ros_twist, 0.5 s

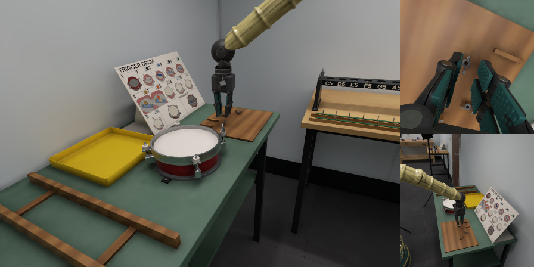R 823 -381 62, 1 1 -100, 100 5 1, 24. Base. Camera 490 482 417, 41 -80 -44, -90 -43 -6

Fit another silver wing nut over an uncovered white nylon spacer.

twist: {linear: {x: -0.001, y: 0.001, z: -0.018}, angular: {x: 0.00, y: 0.00, z: 0.02}}
gripper: {position: 0.024}
cmd_vel: {linear: {x: 0.000, y: 0.000}, angular: {z: 0.000}}
